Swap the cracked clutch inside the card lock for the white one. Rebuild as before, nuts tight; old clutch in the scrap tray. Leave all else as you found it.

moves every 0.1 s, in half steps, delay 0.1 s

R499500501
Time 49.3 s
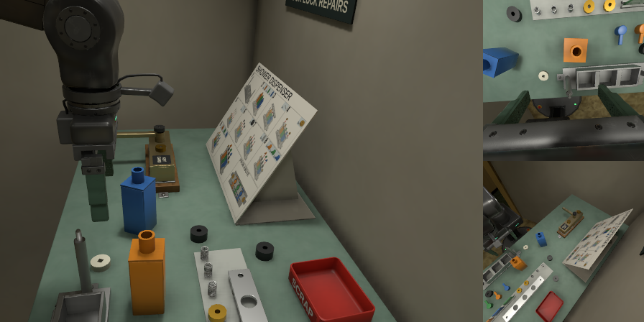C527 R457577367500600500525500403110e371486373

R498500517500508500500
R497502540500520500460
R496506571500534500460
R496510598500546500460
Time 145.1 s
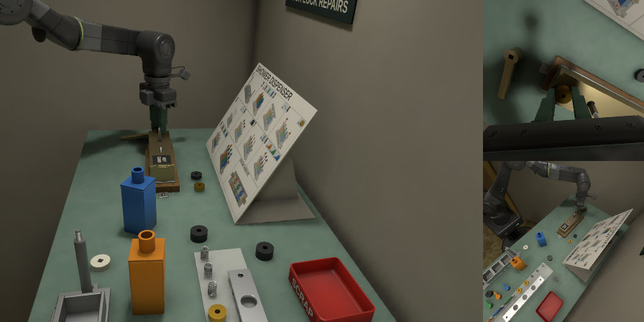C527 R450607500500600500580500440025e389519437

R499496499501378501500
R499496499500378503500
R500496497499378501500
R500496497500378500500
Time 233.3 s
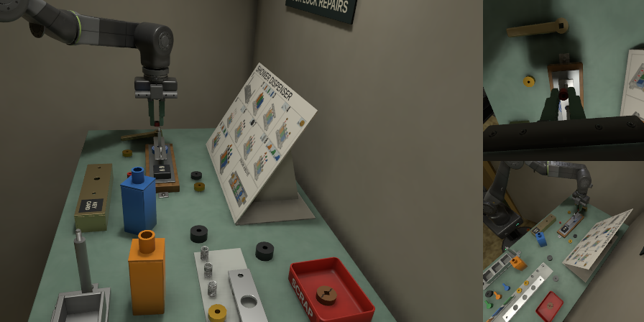C527 R450603500500600500597500523014e388517436

hold
R497498497
hold
R500504497
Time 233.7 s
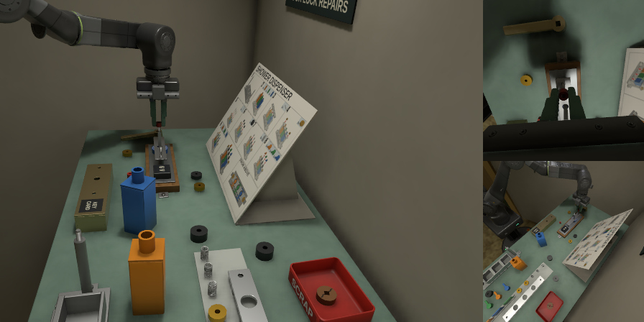C527 R450603500500600500597500523014e388518436

R500510497
R497514497
R497514497
R499508499
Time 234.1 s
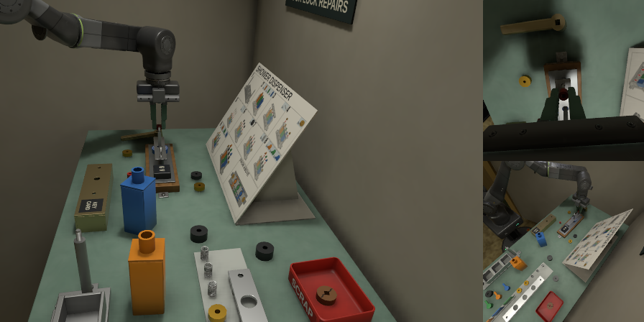C527 R450605500500600500597500523014e389518436

hold
hold
hold
R497512497
R499526499
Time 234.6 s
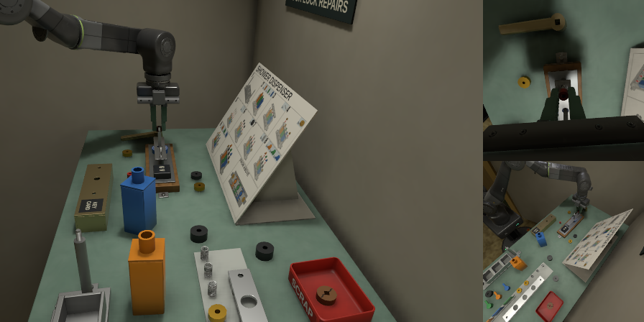C527 R450606500500600500597500523014e389519436

R500528497
R500522497
hold
R497502497
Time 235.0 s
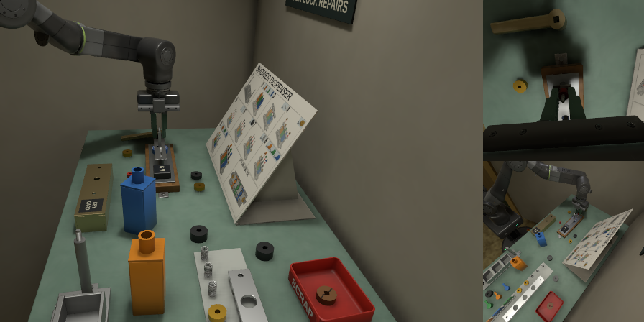C527 R450612500500600500597500523014e390520438

hold
hold
R499498499500500500515
hold
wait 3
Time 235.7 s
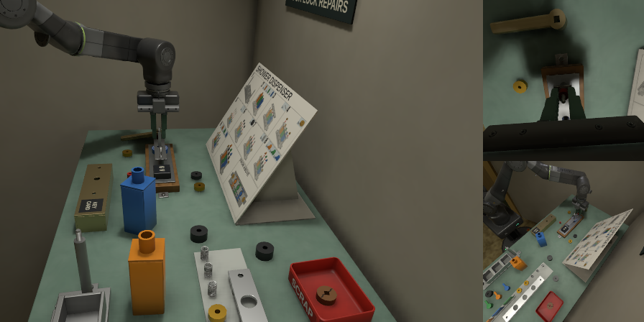C527 R450612500500600500597500523020e390520438

hold
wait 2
R500472497
R498442496
R497412489501504499500
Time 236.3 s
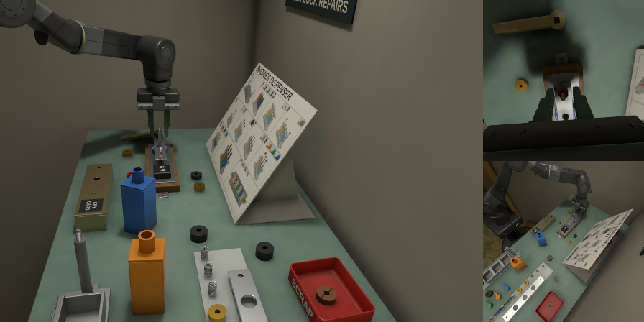C527 R450607500500600500597500523029e389519436

R492404479500512500500
R485424454500528500500
R477462429500544500500
R469508405500556500500
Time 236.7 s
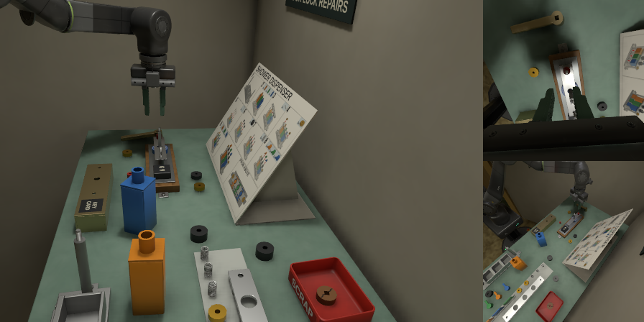C527 R448592493500600500600500509029e386512431

R464544396500562500500
R464570399500562500500
R469578408500556500500
R474574426499544501500
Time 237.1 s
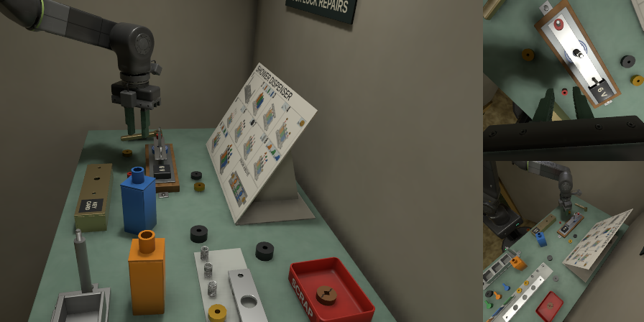C527 R441603473500600501594500465029e380501418

R480560447499532501500
R490534472500518500500
R497510489
hold
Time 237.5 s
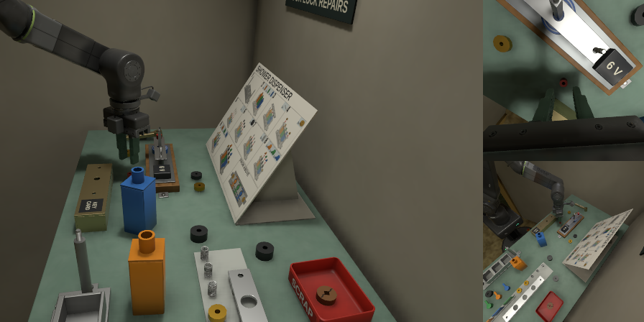C527 R438614464500600500585500447029e381500416

hold
R499518499
R500538500
R500544500
R499538499
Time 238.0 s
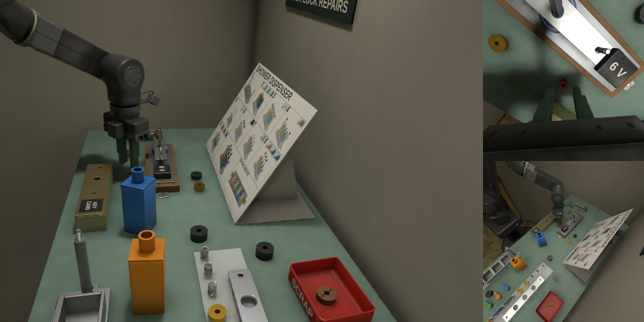C527 R438618464500600500585500447029e382502417

R499530499
R499522499500500500471
R499512499
hold
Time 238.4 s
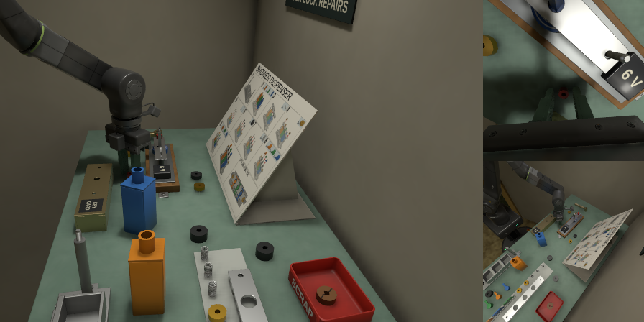C527 R438625464500600500585500447029e384505421

R498498496
hold
hold
hold
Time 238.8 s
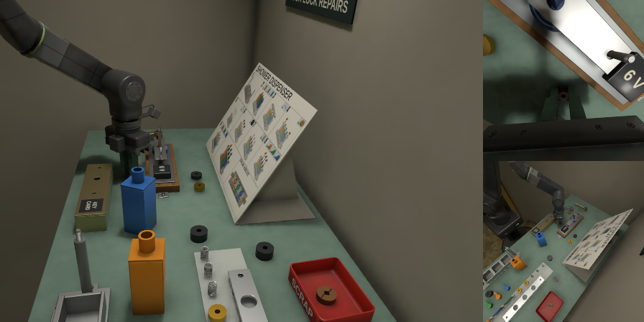C527 R438625464500600500585500447015e385505421

hold
R500476500
R503454500
R514430502
R530418508
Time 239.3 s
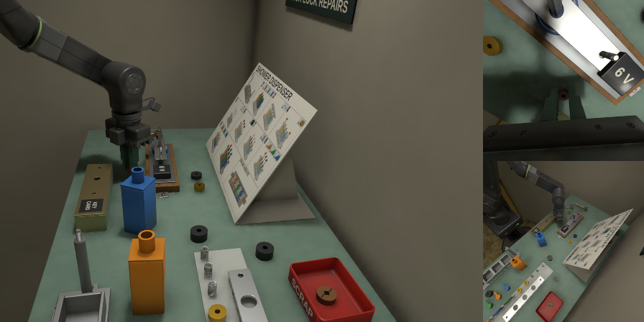C527 R440617464500600500585500447015e383502418

R553418518
R568432523
R569460521
R558484519
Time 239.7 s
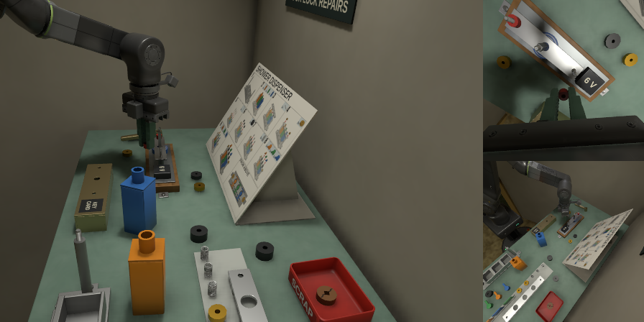C527 R451604468500600500585500447015e385503417

R533498511
hold
hold
hold
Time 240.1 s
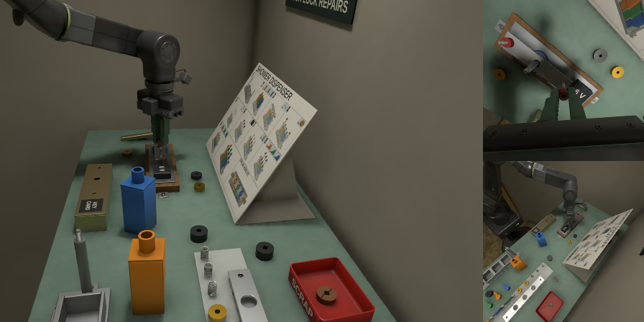C527 R457603471500600500585500447015e390506420

R500504497
R500510497
R499514499
R499514499
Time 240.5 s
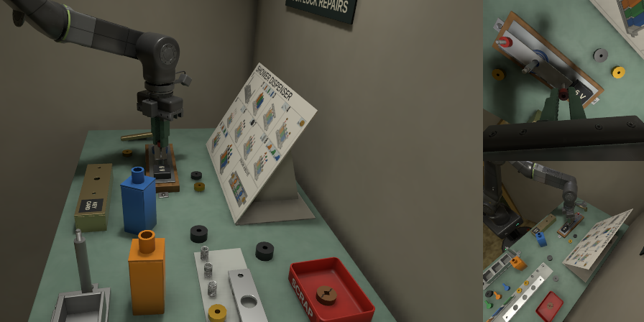C527 R457605471500600500585500447015e390507420

R499510499
hold
hold
hold
R499512499
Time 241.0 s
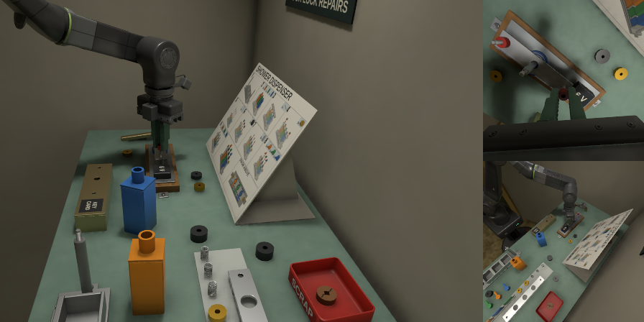C527 R457607471500600500585500447015e390507420

R499526499
R499528499
R500520497
R498510496
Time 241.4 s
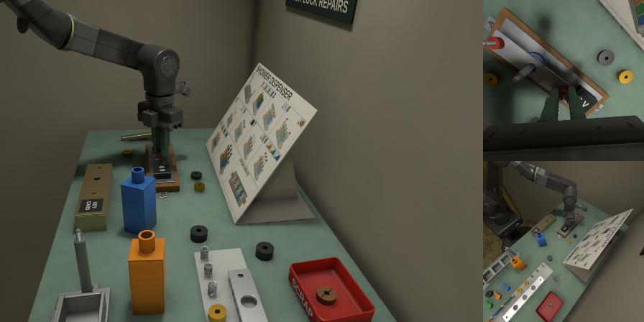C527 R457611471500600500585500447015e391509422

hold
hold
R499500499500500500514
hold
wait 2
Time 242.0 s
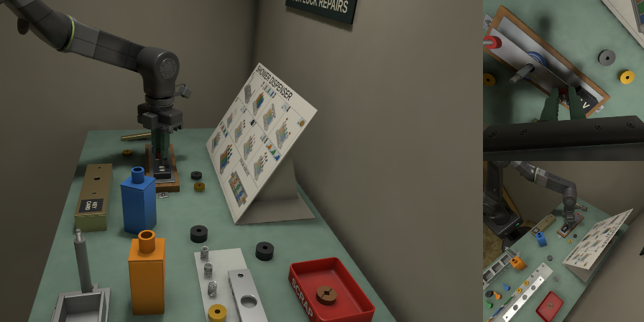C527 R457612471500600500585500447023e392509422

hold
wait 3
R500476497
R500454497
R498432496501498499500
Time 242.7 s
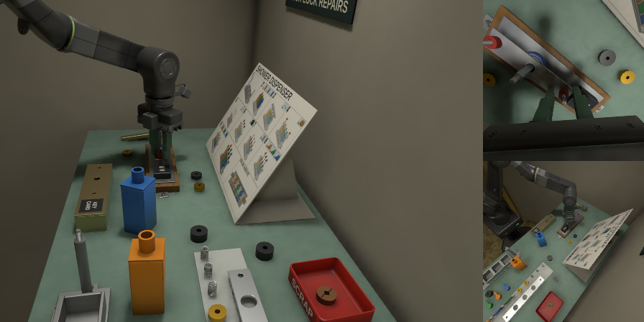C527 R457611471500600500585500447029e391509422

R492426491500496500540
R477440472500484500540
R459466447500470500540
R442492427500458500540
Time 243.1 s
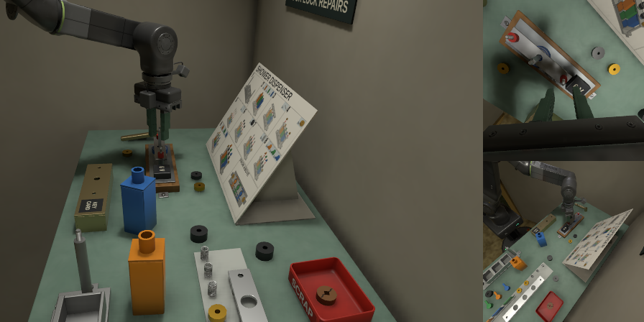C527 R455598468500600500588500452029e387503416

R433512416500450500528
R431526412500448500500
R433532413500450500500
R434536417500452500500
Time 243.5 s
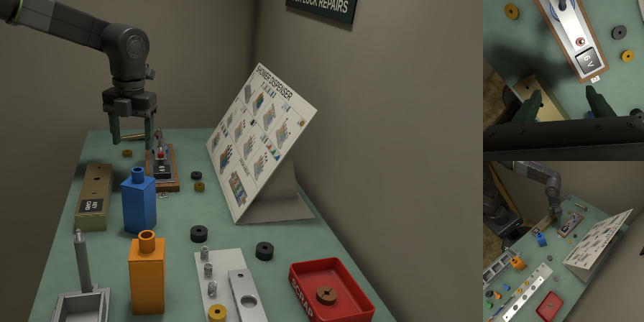C527 R442599452500600501599500484071e377494405

R440538423499456501500
R450534436499462501500
R462528453500472500500
R480516474500484500500
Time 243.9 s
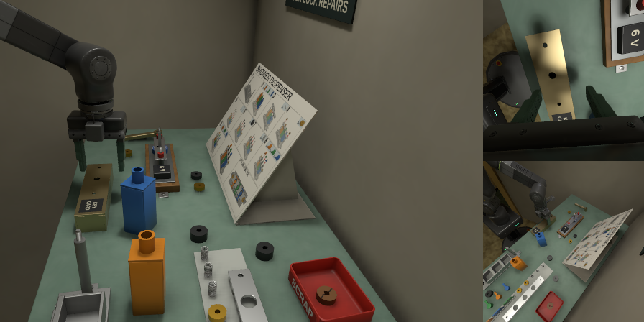C527 R430607436500600500599500517071e370490396

R494506489
hold
hold
hold
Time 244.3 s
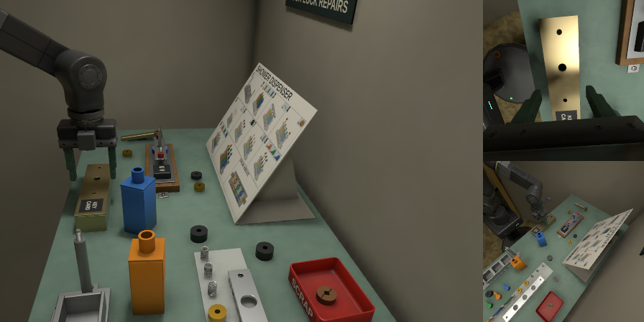C527 R427610433500600500597500524071e369489395

hold
R499500501
hold
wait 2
R501518499
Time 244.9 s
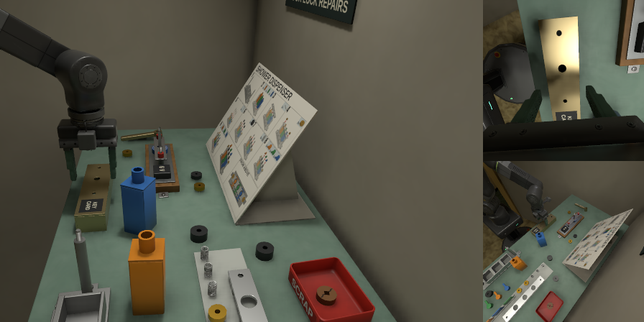C527 R427610433500600500597500524071e370489395

R501538499
R500546500
R499540499
R499530499
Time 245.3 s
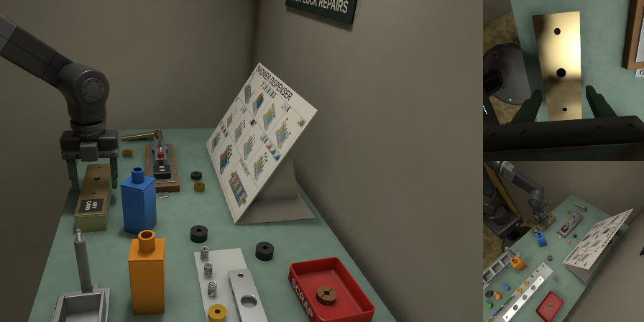C527 R427617433500600500597500524071e373491399

R499522499500502500460
R499512499500502500460
R499502499500500500460
hold
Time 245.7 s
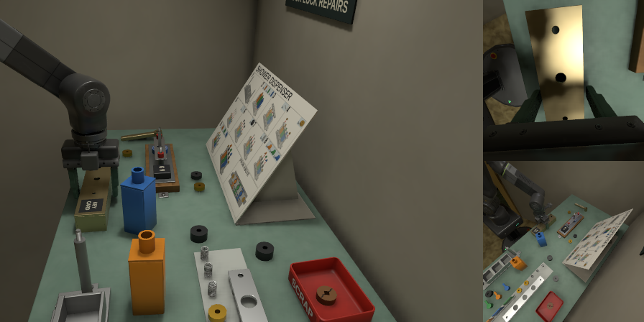C527 R427621433500600500597500523061e376493402

R499498499500500500490
R499498499500500500490
R500498497500500500490
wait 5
R500474500
R501446501
R503416505
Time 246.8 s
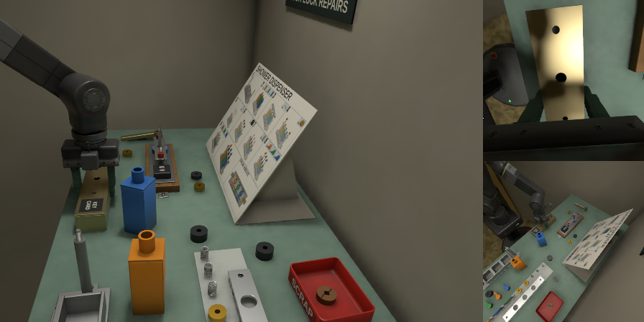C527 R428620433500600500597500523058e375492401

R506396514
R516386527
R528392544
R542414567
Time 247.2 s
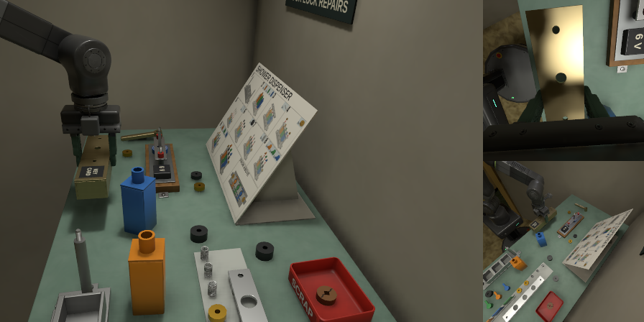C527 R429600436500600500597500523058e367488393

R553438585
R561470597
R564494603501500499500
R563514601
